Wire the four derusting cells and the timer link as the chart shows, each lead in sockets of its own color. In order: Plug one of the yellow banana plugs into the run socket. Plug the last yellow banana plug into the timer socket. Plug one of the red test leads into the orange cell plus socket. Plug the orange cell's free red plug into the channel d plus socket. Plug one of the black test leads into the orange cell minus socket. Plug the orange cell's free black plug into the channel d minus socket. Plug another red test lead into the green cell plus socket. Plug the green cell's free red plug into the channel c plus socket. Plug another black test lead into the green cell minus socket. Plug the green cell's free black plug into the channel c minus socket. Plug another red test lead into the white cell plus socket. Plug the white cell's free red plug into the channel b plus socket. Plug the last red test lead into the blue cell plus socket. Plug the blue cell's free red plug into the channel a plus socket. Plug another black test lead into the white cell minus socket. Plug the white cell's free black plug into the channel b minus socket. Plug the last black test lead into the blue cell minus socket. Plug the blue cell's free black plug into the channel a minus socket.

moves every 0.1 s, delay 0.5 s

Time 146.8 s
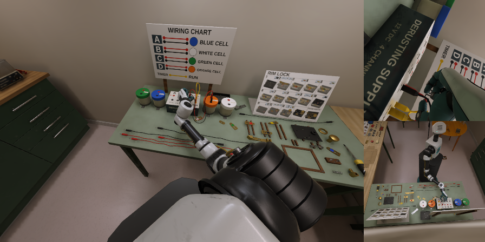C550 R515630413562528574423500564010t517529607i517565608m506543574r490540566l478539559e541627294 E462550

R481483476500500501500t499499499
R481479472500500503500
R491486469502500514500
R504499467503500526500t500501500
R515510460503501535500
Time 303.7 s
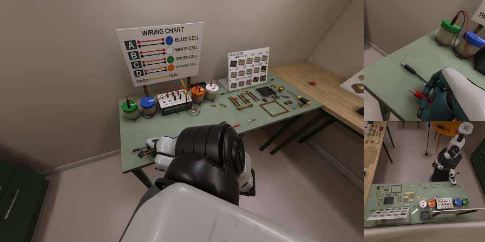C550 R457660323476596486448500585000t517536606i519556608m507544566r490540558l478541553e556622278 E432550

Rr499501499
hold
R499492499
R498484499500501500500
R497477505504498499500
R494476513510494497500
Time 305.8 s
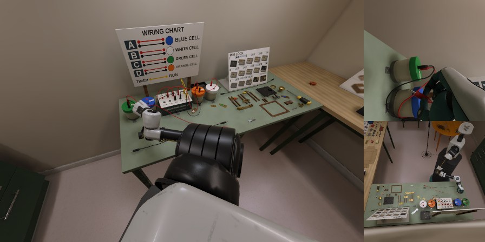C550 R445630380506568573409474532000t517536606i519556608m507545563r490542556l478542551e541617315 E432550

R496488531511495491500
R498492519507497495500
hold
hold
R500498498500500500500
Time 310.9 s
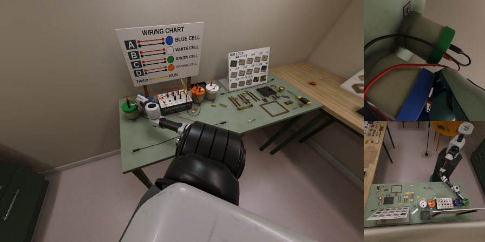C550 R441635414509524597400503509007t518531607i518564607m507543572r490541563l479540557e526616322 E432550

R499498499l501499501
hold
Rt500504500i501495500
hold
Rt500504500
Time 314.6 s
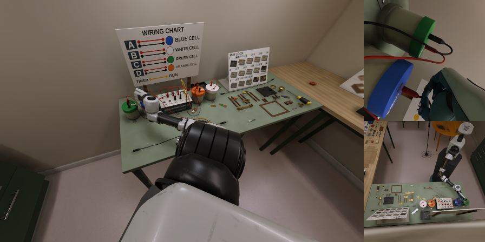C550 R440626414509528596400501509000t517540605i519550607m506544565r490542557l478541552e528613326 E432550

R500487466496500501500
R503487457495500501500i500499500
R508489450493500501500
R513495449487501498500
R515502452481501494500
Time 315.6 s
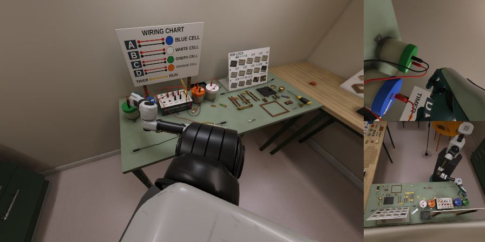C550 R442620390508538592400501509026t516519606i516575607m506543575r490540566l478539559e536614321 E432550

R513523471471480473500
R514522471471478476500
R515521471470477480500
R516520471469477484500
R515517472469477488500
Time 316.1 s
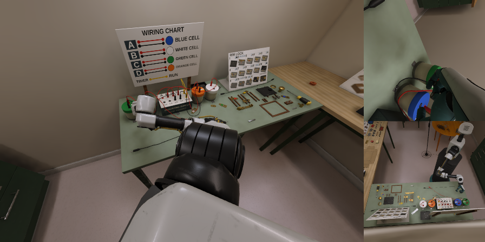C550 R450630374520567571406535494025t516519606i516575607m506543575r490540566l478539559e536608328 E432550

R514515474471480492500
R512513477473483495500
R511511480476487498500
R509508483480490500500
R505504490488494500500
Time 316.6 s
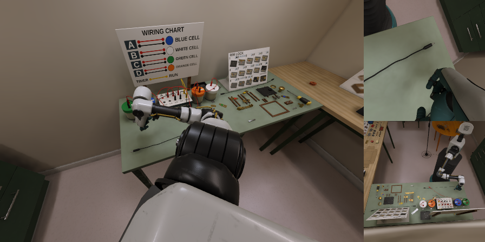C550 R457642360528585544436551443025t516519606i516575607m506543575r490540566l478539559e532602335 E432550

R502501495
R500499498499500500500
hold
hold
hold
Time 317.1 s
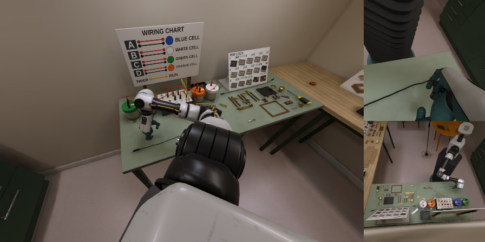C550 R463649348527595513459524412025t516519606i516575607m506543575r490540566l478539559e531600337 E432550

B499499500
B495496500
B490492500
B485487500
B480482500
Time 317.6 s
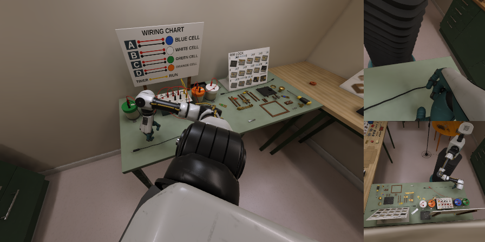C550 R464649347527596509461520410025t516519606i516575607m506543575r490540566l478539559e531600337 E432550

B476479500
B473476500
R500498498 B470473500
B468471501
B466471501
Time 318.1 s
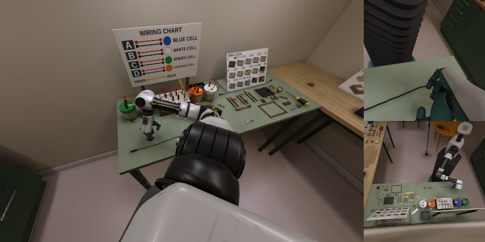C550 R465649347527596509461520410025t516519606i516575607m506543575r490540566l478539559e531600337 E432550

B466471500
B467471500
B469472500
B470474500
B474477500
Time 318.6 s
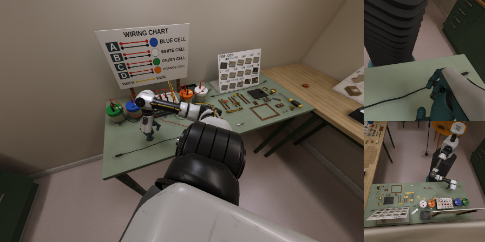C550 R464649347527596509461520410025t516519606i516575607m506543575r490540566l478539559e529600336 E432550

B477480500
B481484500
B486487500
B491492500
hold
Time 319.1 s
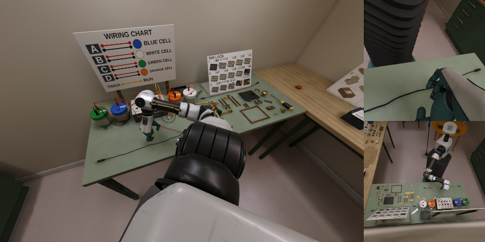C550 R464649346527596509461520410025t516519606i516575607m506543575r490540566l478539559e528600336 E432550

hold
hold
R508501501498495499500 B500500500
R521503504496490499500
R534504507494486498500
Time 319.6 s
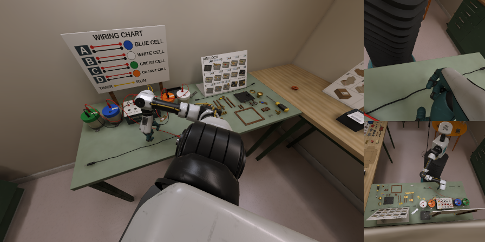C550 R463649346527596509461520410025t516519606i516575607m506543575r490540566l478539559e529600336 E432550

R540504508492484498500
R544505508490482498500
R544505507490483499500
R539504506491486499500
R531502505492489499500
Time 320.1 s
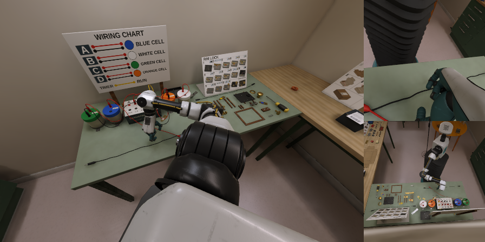C550 R469650348527596508468517407025t516519606i516575607m506543575r490540566l478539559e532599338 E432550

R518501503
R507499501498497500500
hold
hold
hold
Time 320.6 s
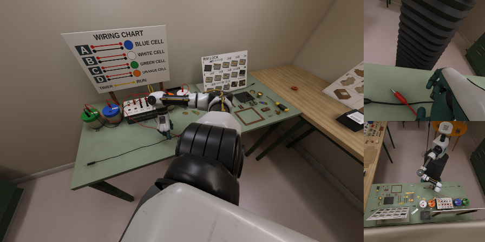C550 R488653351528596501494503400025t516519606i516575607m506543575r490540566l478539559e540585342 E432550

R506507498t500504500i500495500
R513515498
R517520497
R516520498500499500500t501502500i501495500
R510518498
R504515499t500498500i500499500
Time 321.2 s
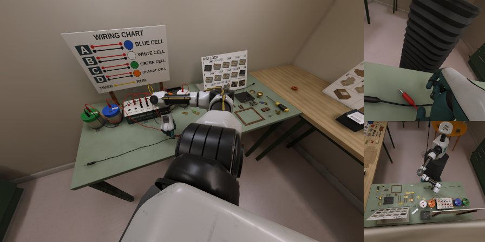C550 R491653352528596499498500400025t516519606i516575607m506543575r490540566l478539559e541583343 E432550

R500509499t500506499i501493498m500500498r500500499l501500499
R499505499t500504500i500499500m500501500r500500501l501500500
hold
Rt500503499i500497499m500500501r500501500
Rt501509497i502489496m500500497r500500497l500500498
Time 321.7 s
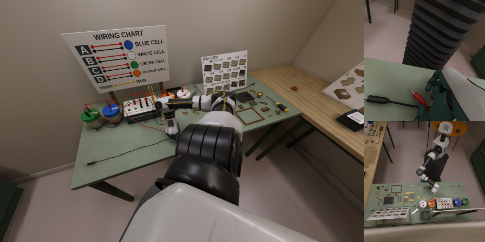C550 R497662351527596499499500400017t517523606i517567607m506543575r490540566l478539559e544586341 E432550

Rt500501500i500498500m500499500r500500499l500501500
Rt500498502i499505502m500500501r500500501l500500501
Rt500501502i500498503
Ri500497501r500500501
hold
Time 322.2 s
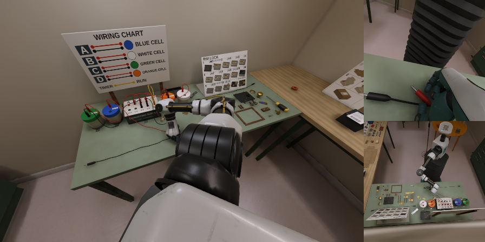C550 R498665351528596500499500400013t517527606i518565607m506544574r490540566l479539559e543590339 E432550

Rt500504501i500495500
hold
Rt500502501i500500499
Rt500506497i501494496m500500499r500500499l500500499
Rt501512494i502488493m500500497r500500497l500500497
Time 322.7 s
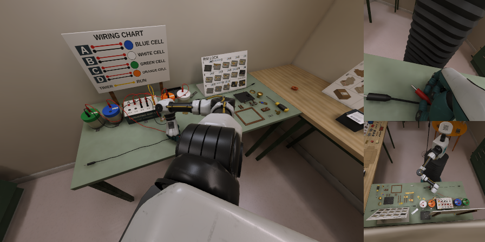C550 R498665351528596500499500400004t518532606i518559608m506544574r490540566l479539560e543590339 E432550

Rt502517491i504484491l501500497
R500496498t502516492m500500497r500500497
R500492498t502516491i503485490m500500497r500500497l501501497
R500488499t502517491i503484490m500500497
R499486500m500500497r500500497
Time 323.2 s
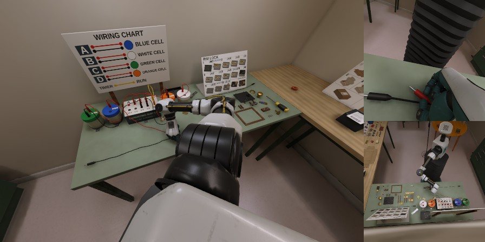C550 R498665351528596500499500400001t518534606i519557607m506544574r490540566l479539560e543590339 E432550

R499485499i503484489m500500497r500500497l500500498
R500486499
R499489499t502516490m500500497r500501497l500500498
hold
Rm500500497l500501498
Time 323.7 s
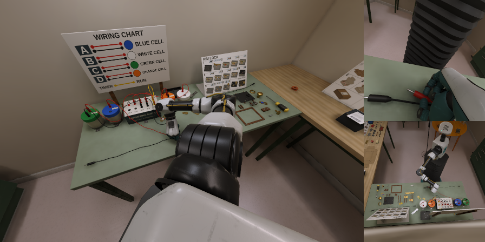C550 R498663351528596500499500400000t518536606i519556608m506544569r490540561l479540555e544587340 E432550

hold
Rm500501498r499501499
R497498501502500500500
R492498505507500500500
R485497510512501500500r500502499l500501500
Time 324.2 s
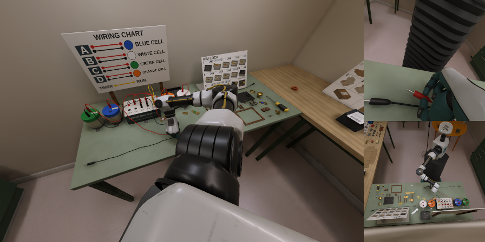C550 R498659351528596500499500400000t517536606i519556609m507544565r490541558l479540552e544579343 E432550

R479496514517501500500
R472494518522503500500
R467491521526505501500
R461484524530509503500
R456476528533512506500
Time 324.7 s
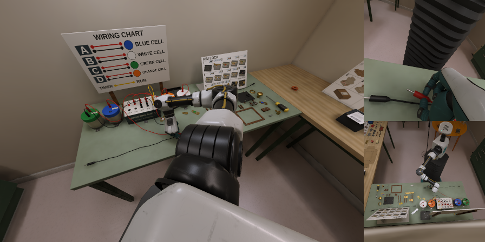C550 R496658353528596505499505400000t517536606i519556609m507545563r490542556l478541551e544580343 E432550

R452469529535517510500
R452465529535520513500
R454463527533523516500
R457462525531524519500
R459462524530524521500
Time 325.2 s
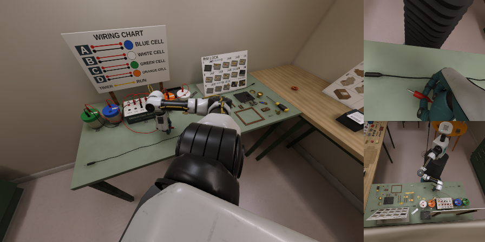C550 R481654364528588539490543410000t517536606i519556609m507545563r490543556l478542551e540591340 E432550

R459462524528523524500
R458464524527522526500
R455467524526519529500
R451471525525515531500
R447476526524510533500
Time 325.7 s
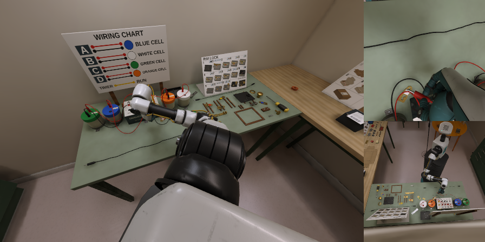C550 R460637379530565570450573453000t517536606i519556609m507545563r490543556l478542551e527607332 E432550

R448481525522504532500
R453488523519498528500
R460492521515494523500
R467496517512492519500
R473496513509491515500t502517489i503483488
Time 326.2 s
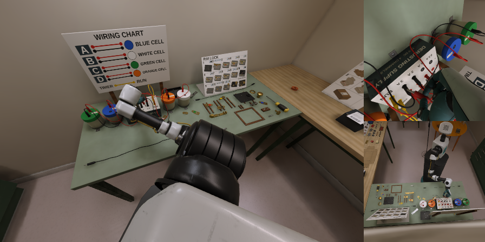C550 R439621392530547583413549503000t517536606i519556609m507545563r490543556l478542551e508618321 E432550

R478497508507491512500
R486497505505494508500
R493499502
hold
R500499498501499500500
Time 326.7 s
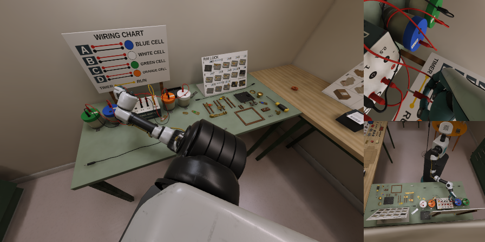C550 R418616403510533594401509507000t517536606i519556609m507545563r490543556l478542551e500621316 E432550

R501498498
hold
hold
hold
R501498499
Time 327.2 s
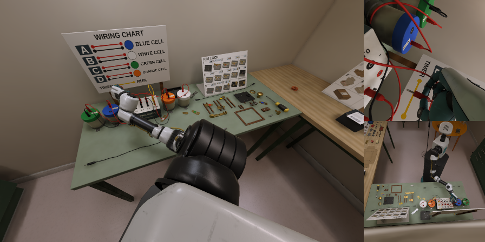C550 R413616405501528596400500501000t518536606i519556609m507545563r490543556l478542551e499620316 E432550

hold
R501497499
R501497499
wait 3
R499511498
R497523498
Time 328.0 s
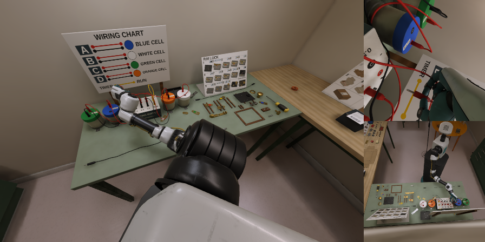C550 R413616405500528596400500500000t518536606i519556609m507545563r490543556l478542551e500620317 E432550

R495533497
R495531497500500500500
R497527497
R499521498
R500515499
R501510499
